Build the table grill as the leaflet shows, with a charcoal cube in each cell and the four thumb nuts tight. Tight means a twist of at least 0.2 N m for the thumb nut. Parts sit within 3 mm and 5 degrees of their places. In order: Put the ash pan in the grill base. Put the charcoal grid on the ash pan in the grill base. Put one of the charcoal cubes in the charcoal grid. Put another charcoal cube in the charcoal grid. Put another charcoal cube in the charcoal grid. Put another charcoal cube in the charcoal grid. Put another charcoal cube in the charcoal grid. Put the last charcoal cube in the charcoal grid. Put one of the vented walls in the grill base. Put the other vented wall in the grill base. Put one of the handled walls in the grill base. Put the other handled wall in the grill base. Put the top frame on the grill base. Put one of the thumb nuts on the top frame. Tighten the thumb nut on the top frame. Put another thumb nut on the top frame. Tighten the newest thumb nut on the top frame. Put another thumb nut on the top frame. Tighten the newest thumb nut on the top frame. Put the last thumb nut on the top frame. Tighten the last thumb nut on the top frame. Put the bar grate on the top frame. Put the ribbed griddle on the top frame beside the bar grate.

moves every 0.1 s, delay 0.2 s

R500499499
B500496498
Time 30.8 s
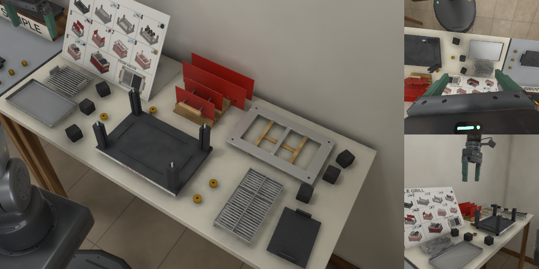C551 R390665472500600500408500538110e388579384

B500487494
B500474489
B500461483
B500450478
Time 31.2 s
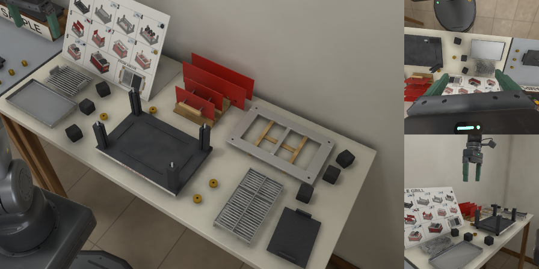C551 R397665470500600500408501540110e394579381

B500443475
R501500499 B500439474
B499438473
B499439473
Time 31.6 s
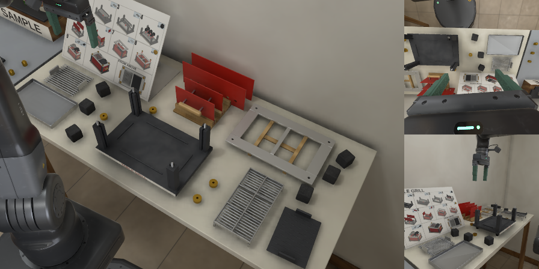C551 R424665461500600500411500545110e412579374

B500444475
B500451478
B500461482
B500472487
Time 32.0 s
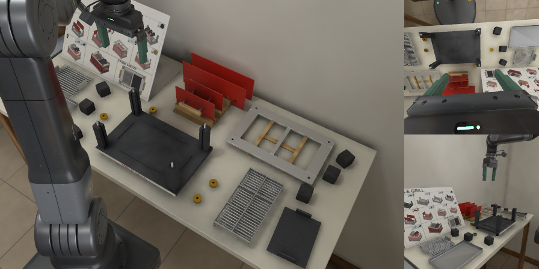C551 R460665445500600500415500553110e443579359

B500485493
hold
hold
hold
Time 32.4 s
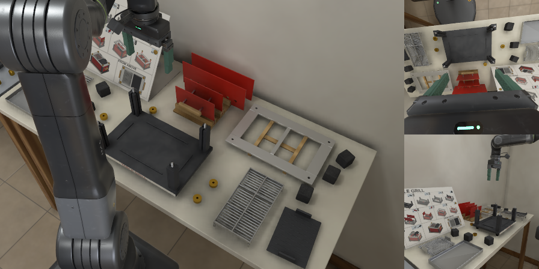C551 R470665440500600500416500555110e451579354

hold
hold
hold
hold
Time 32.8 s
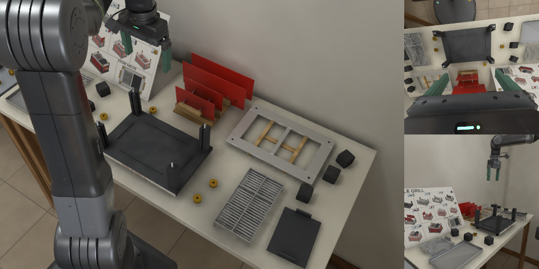C551 R469665441500600500416500555110e450579355

R490504501500496500460
R479508504500491500460
R467513507500487500460
R460517508500484500500
R456521509500482500460
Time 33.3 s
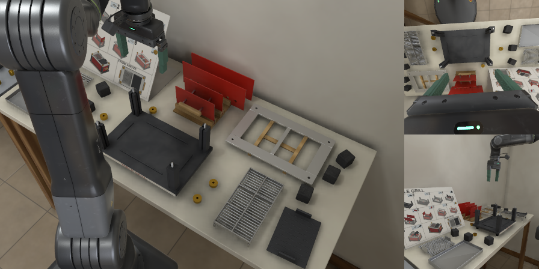C551 R463668442500600500412500547104e449579356

R454522509500482501460
R454521509500482501461
R454521509501481501500
R453521510501481501500
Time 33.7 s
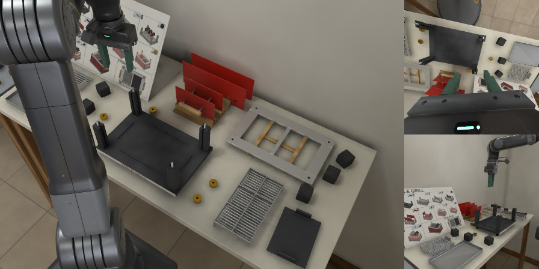C551 R446676446500600499403501526045e444581361

R453521510500481500500
R454521510500481500500
R454522509500481501500
R454521509500482501500
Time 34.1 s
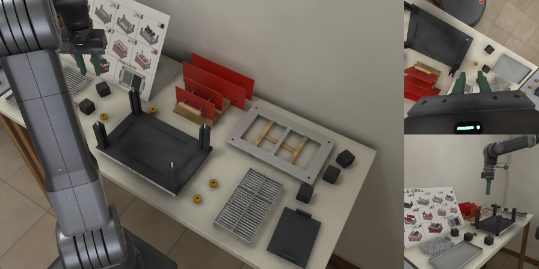C551 R423686451501600499400501493028e434586371

R454521509501482501500
R454521509501481501500
R454521509500481501500
R454521510500481500500
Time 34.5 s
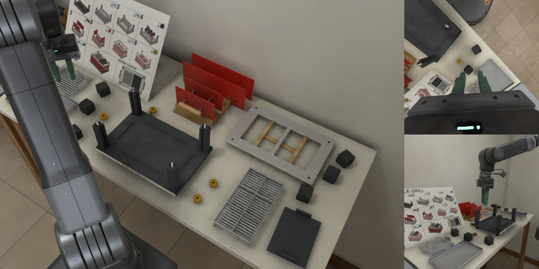C551 R403696456500600500406500466028e423592380

R454521510500481500500
R454521509501481501500
R455521509501482501500
R459519509500483501500
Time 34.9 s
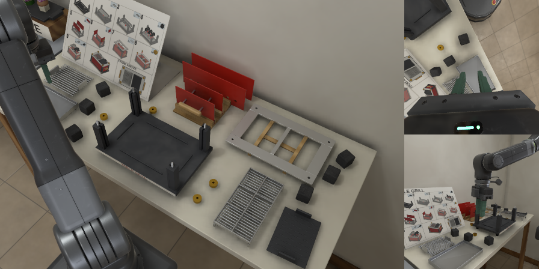C551 R385704460501600499418500443028e414599386

R463518508500485501500
R469514506500487501500
R476511504501490500500
R483507503501493500500
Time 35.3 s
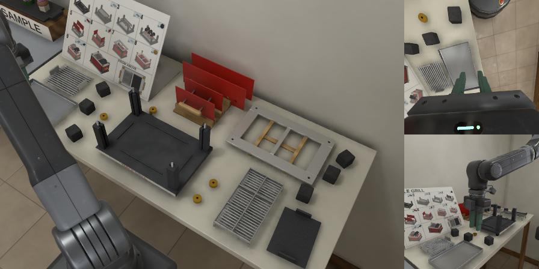C551 R366713464500600499435500424028e402609392

R489505502500495501500
R495502501
hold
hold
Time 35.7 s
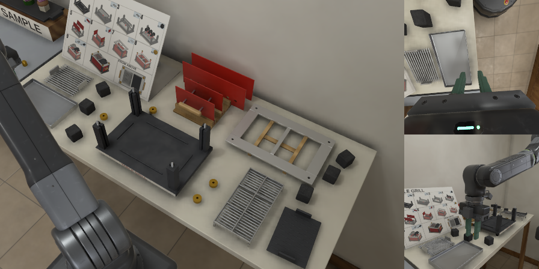C551 R357718466500600500445499416028e397615394

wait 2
R501499499
hold
R501498499
hold
R501499499
hold
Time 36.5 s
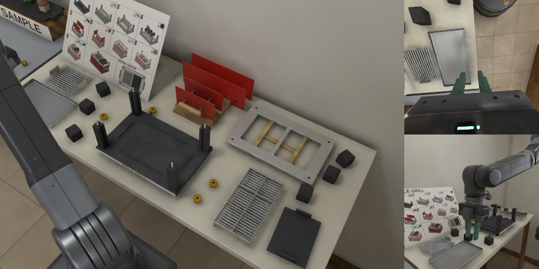C551 R357717466499600500445499416028e397615394

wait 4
R506505498
R512512497
R516519496
R517525496
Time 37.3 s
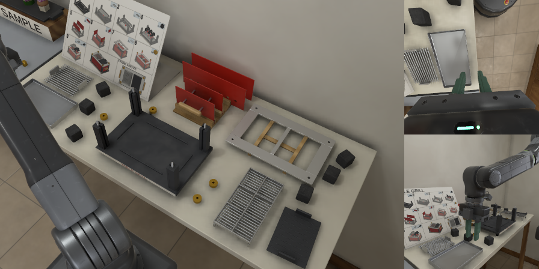C551 R360720465499600500445499416028e397614394

R513529497501499499500
R509530498
R504530498500500500500
R502530499
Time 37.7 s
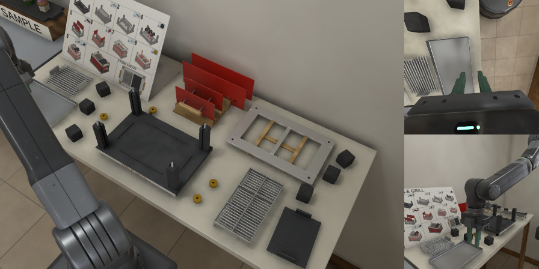C551 R365732464500600500446500416028e397617397

R501526499
R501521499
R500514499
R500509499
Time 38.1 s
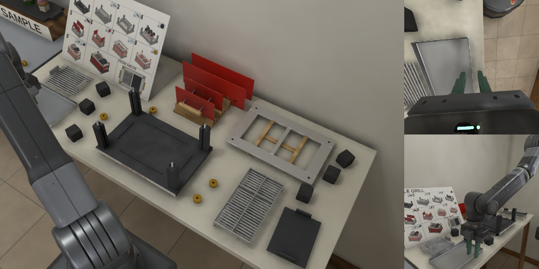C551 R365743464500600500445500416028e395622400

R500504499
hold
hold
R501500499500500500472
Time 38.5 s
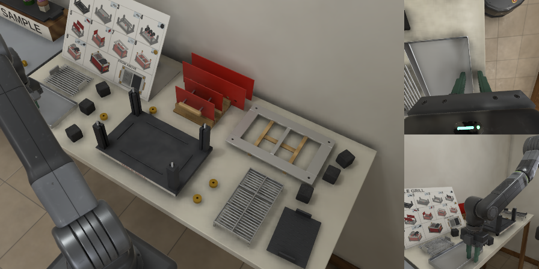C551 R365747464500600500445500416028e394625402

hold
hold
hold
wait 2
R501493500
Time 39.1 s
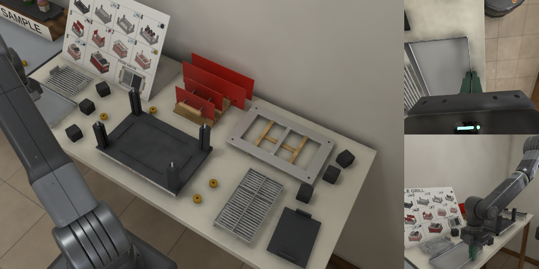C551 R365747464500600500446500416002e394625402

R501482500
R505468498
R513457493
R523455488
R534461482
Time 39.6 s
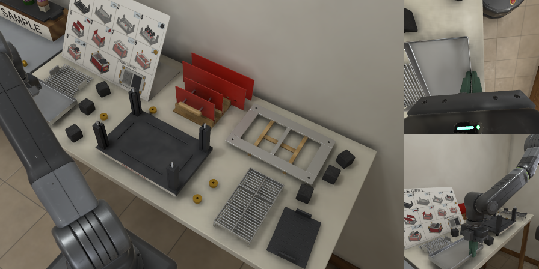C551 R367738463500600499445499416003e398617398

R540466479
R541466479
R541466479
R541467479
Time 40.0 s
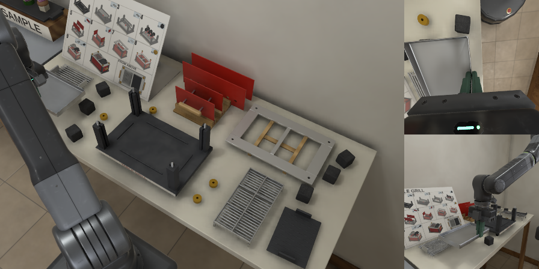C551 R379723457500600500445500416003e407605391

R542468478
R543470477
R545478477
R548489476
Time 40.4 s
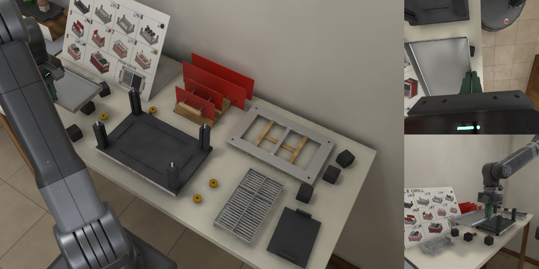C551 R399708446500600500445499416003e424590376

R550496475
R550498474
R550499474
R550500474
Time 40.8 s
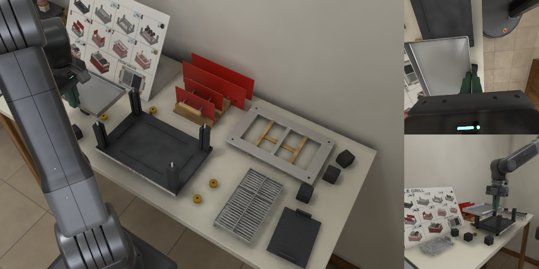C551 R420704436499600500446499416003e435583366

R551500474
R551500474501499499500
R549499475
R545499476
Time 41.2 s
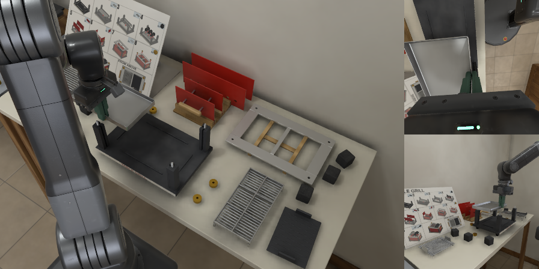C551 R442704425499600500446499416003e444580358

R539500480
R532500484
R524499488
R517499492
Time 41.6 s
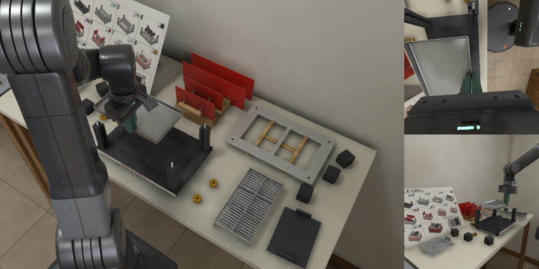C551 R459704416500600500446500416003e448579353

R510499495
hold
hold
hold
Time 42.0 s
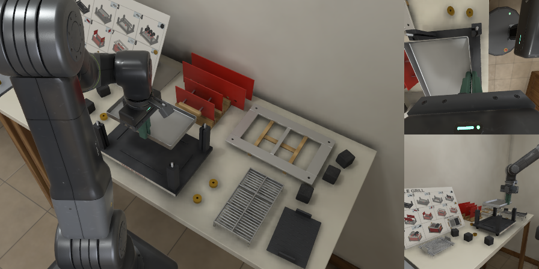C551 R467704412500600500446500416003e450578351

hold
hold
R500499500
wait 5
R499507500
R498515500
R498523501
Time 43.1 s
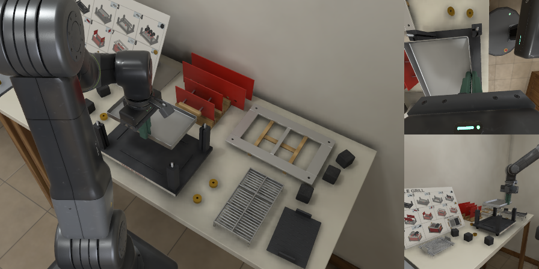C551 R467704412500600500446500416003e450578351

R498527501500501500500
R498530500
R499530499
R500529499
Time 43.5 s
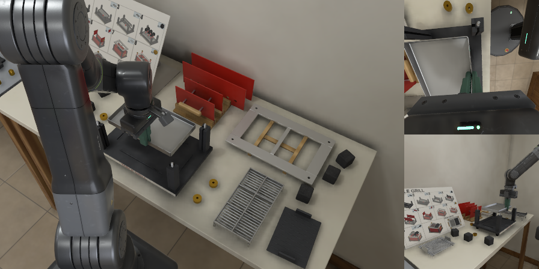C551 R466714413500600499446499416003e450581361

R500527499
R500523499
R500519499
R500513499
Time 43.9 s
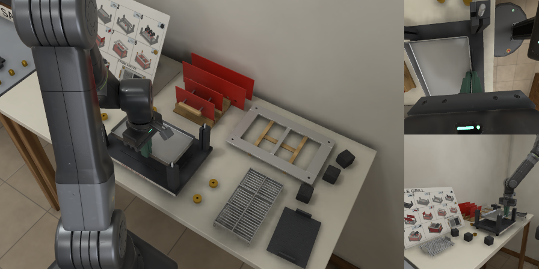C551 R465729413500600499445499416003e449587378

R500508499
R500503499
hold
hold
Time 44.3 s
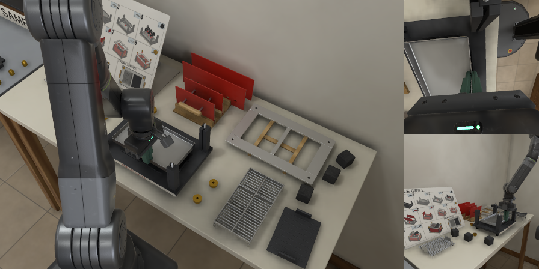C551 R465735413500600499445499416003e449590383

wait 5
R501500499
R501502499
R500503499
R500504499
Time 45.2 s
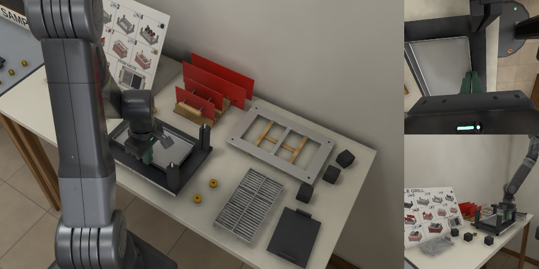C551 R466735413500600499445499416003e449590384

R500504499
R500504500
R500502500
hold
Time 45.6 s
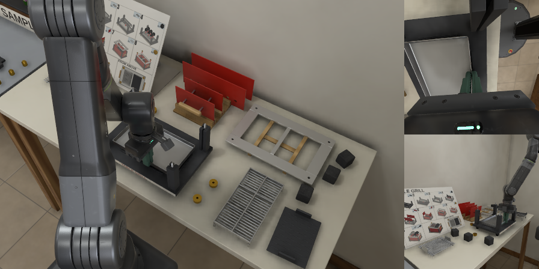C551 R465738413500600499445499416003e449592386

hold
hold
hold
R500499498
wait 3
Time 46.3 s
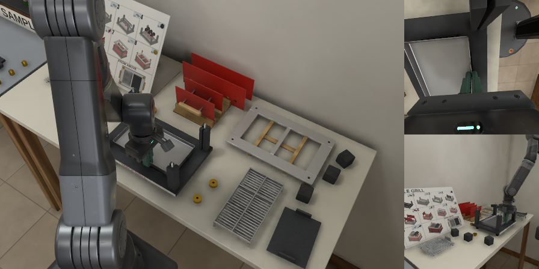C551 R465738413500600500445500416003e449592387

R501500499500500500525
hold
hold
hold
hold
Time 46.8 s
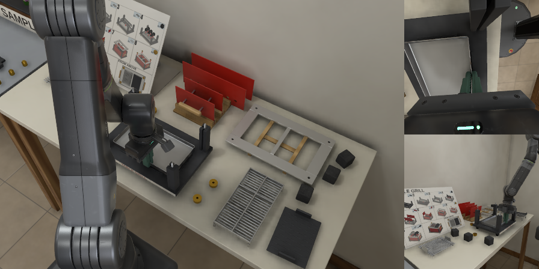C551 R465738413500600499445499416003e450592387

R500499499
hold
hold
R500494499
R501483499500501500500
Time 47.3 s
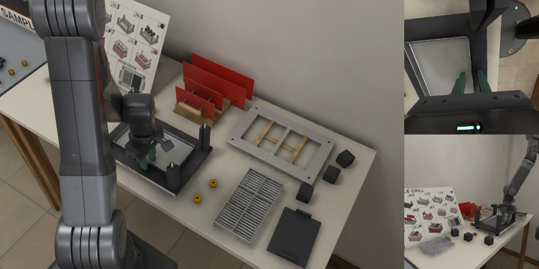C551 R465738413500600499445500416028e449592387

R505471497500503500500
R512463494500507500500
R520459490500513500500
R527459487500517500500
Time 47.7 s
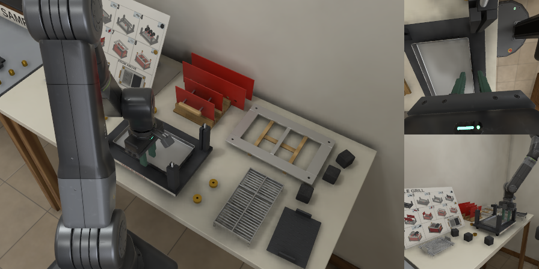C551 R467729412500600499443499418028e451585374

R532461485500519500500
R535463485500521500500
R539472483500524499500
R544486481500527499500
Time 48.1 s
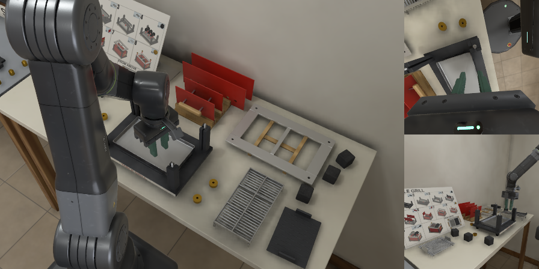C551 R479712406499600500423499436028e455579354

R546501480499529500500
R546512480499529500500
R546519480500528499500
R545523480500528499500
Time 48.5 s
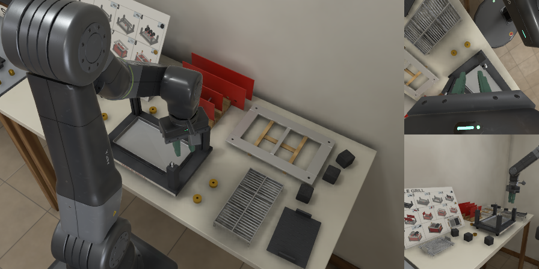C551 R498707398499600500404499472028e461579353

R544524480499527499500
R544525481499527499500
R542524482500526499500
R538522483500524499500
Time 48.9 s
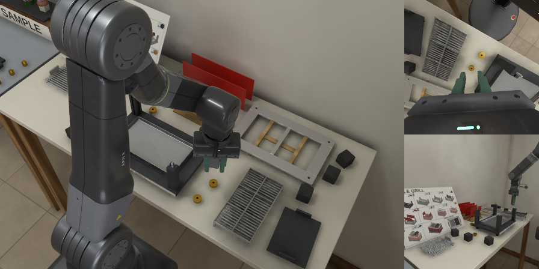C551 R517716390499600500401499513028e475584360

R532519485500520499500
R526515488500516499500
R519511491500513499500
R513507494500509500500
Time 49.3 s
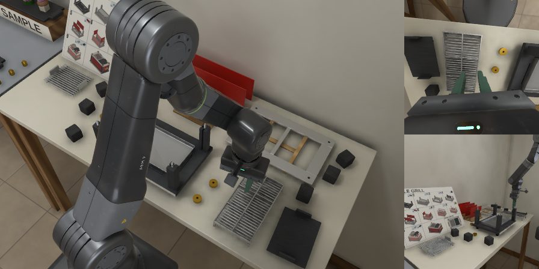C551 R533725383500600500410500545028e488589364

R507504496500505500500
hold
hold
R499500500
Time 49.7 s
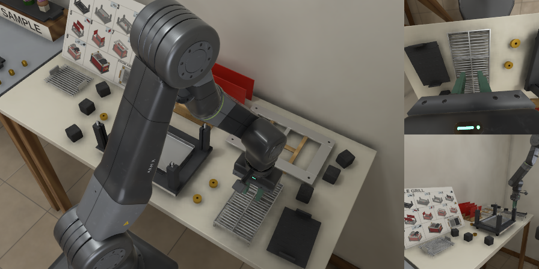C551 R538728381500600500416499555028e492591364

hold
hold
hold
hold
hold
